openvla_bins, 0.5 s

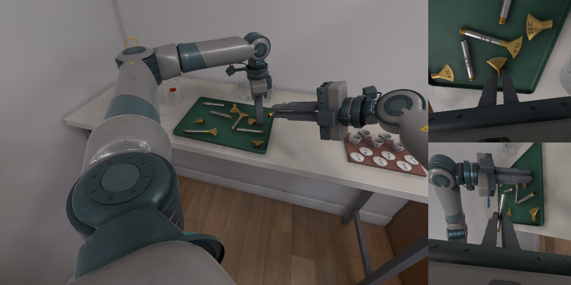R 177 -88 587, -69 -12 72, 28 87 41, 10. L 169 -90 788, 18 75 64, 5 -65 76, 12. Camera 469, 0 -76 -65

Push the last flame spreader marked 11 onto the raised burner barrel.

128 128 128 128 128 128 0 128 118 118 129 133 133 0
